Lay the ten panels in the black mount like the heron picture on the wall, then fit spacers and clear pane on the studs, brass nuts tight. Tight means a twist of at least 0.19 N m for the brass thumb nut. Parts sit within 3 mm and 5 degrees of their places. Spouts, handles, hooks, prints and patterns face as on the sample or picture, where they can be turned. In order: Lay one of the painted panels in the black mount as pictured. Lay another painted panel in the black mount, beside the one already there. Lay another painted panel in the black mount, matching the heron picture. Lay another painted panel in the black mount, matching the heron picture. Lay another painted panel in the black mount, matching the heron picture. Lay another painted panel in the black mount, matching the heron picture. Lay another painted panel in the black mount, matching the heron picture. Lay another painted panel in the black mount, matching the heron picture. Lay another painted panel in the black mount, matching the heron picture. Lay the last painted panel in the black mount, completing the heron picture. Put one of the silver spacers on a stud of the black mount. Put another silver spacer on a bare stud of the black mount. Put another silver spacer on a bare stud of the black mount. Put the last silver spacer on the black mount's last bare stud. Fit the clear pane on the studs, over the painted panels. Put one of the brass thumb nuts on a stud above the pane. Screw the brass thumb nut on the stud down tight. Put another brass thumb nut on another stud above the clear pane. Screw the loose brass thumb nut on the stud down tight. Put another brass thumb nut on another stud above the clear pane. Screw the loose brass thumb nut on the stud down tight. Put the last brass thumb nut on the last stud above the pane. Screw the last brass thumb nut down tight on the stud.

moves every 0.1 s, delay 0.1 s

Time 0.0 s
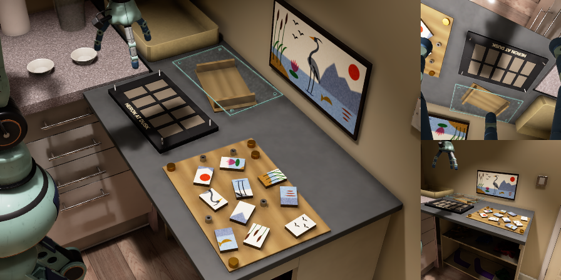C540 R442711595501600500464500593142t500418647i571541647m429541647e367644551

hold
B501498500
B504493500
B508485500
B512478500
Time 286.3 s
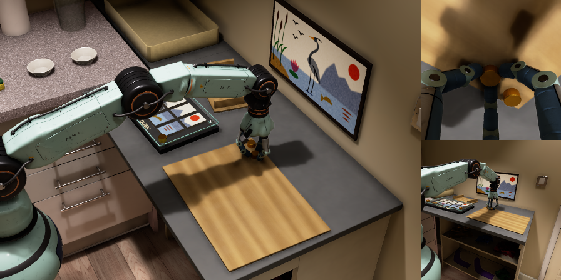C540 R532789578500600500449500586023t500480646i517510647m483509647e455711541

Rt500501500i498499499m502499499
Rt500504498i493496496m506497496
Rt500508496i489494494m511494494
Rt500510495i487492493m513493493
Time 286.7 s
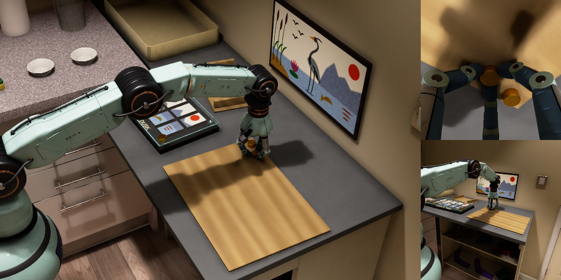C540 R532789578500600500449500586020t500481647i515509647m485509646e455711541

Rm512493494
hold
hold
R500492500
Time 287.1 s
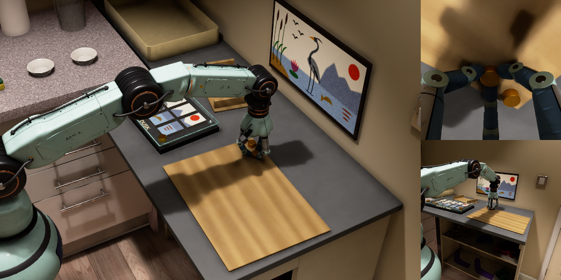C540 R532789578500600500449500586019t500482646i515509647m485508646e455711542

R499483501500499500500
R493470507500491500500
R485465515500481500500
R476475523500471500500
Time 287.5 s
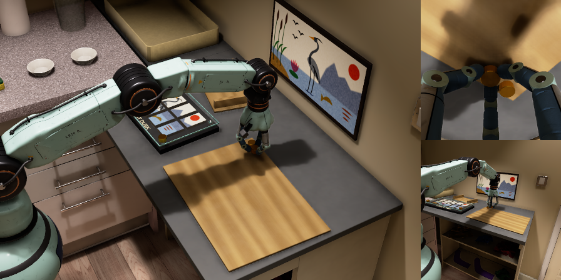C540 R530780580501600500441500581019t500482646i515509647m485508646e452704542

R470491529500463500500
R468498532500459500500
R468499532500458501500
R467500533500458501500
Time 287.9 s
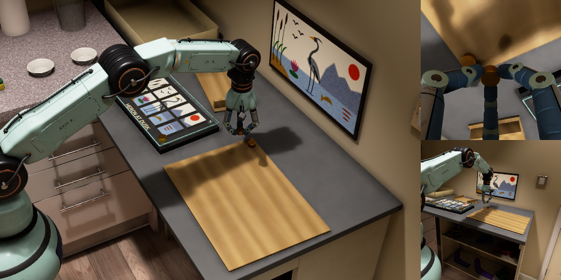C540 R518775593501600500407501537019t500482646i515509647m485508646e444695548

R467500532500458500500
R469501531500460500500
R472502528500464500500
R480505520501474501500
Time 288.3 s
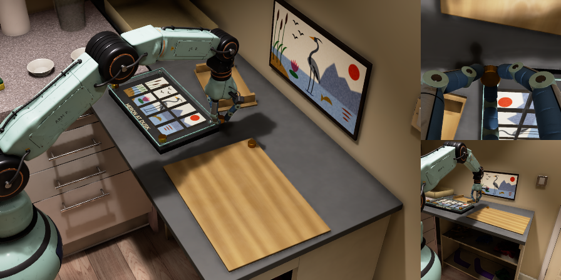C540 R504776606501600500403500476019t500482646i515509647m485508646e438691554

R489507511501485501500
R496506504500494500500
hold
R499500500
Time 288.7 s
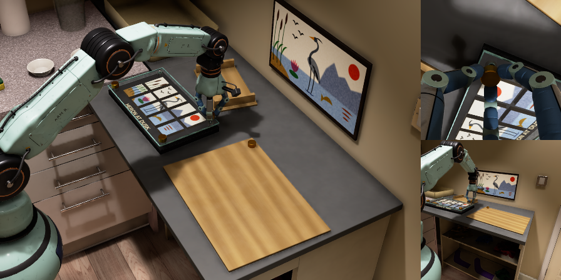C540 R499778611500600500410500457019t500482646i515509647m485508646e436692556

hold
hold
R501502500
R501504500
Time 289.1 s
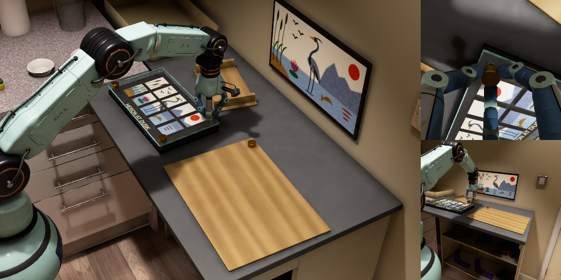C540 R499778611500600500410500457019t500482646i515509647m485508646e436692556

R500506499
R500506499
R500505500
R500505500
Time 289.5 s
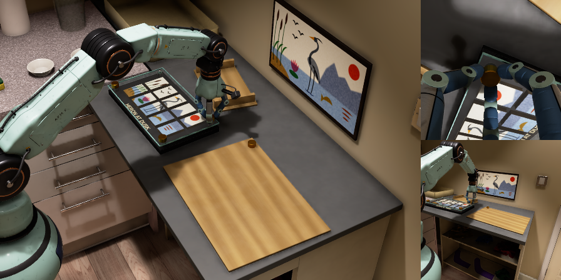C540 R499781611500600500410500457019t500482646i515509647m485508646e437693556

R500504500
R500500500
hold
hold
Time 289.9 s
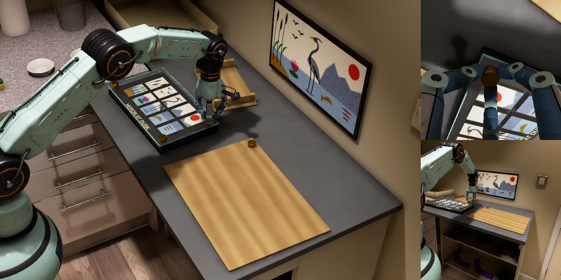C540 R499781611500600500410500457019t500482646i515508646m485508646e437693556

hold
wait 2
R500501500500511500500
R500501500500525500500
R500501500500540500500
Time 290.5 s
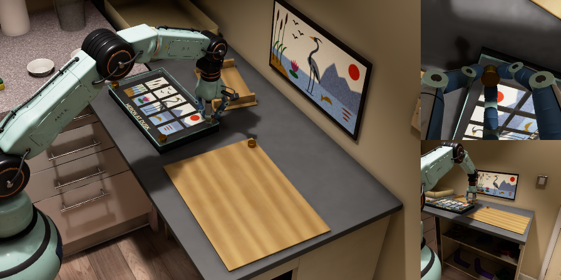C540 R499781611500600500405500468019t500482646i515508646m485508646e437693556

R500501500500551500500
R500501500500555500500
R500501500500556500500
R500501500500557500500
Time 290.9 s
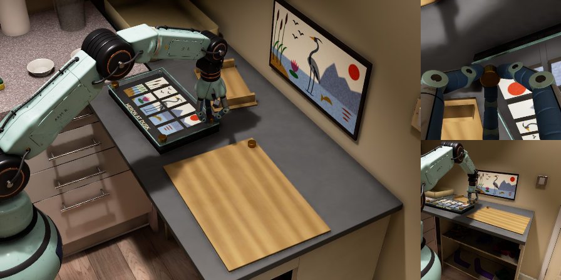C540 R499781611500600501414500552019t500482646i515508646m485509646e437692556

R500501500499557500500
R500501500499557500500
R500501499500556500500
R500501499500557500500
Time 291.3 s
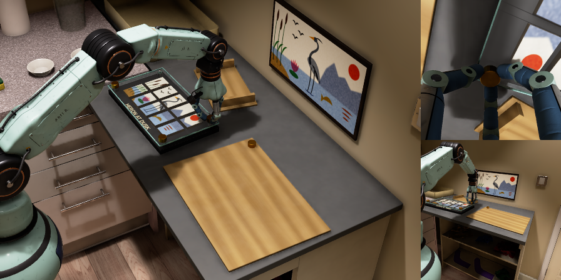C540 R499781611501600500472500596019t500482646i515508646m485509646e437693556

R500501499500557500500
R499501500499557500500i488494494m511492494
R499501500499557500500
R499501500500557500500
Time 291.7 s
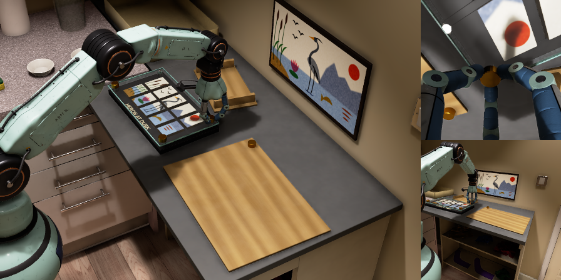C540 R499781611500600500555500584019t500482646i515509646m485509646e437693556

R499501499500557500500
R499501499500557500500
R499501500500557500500
R499501500500558500500
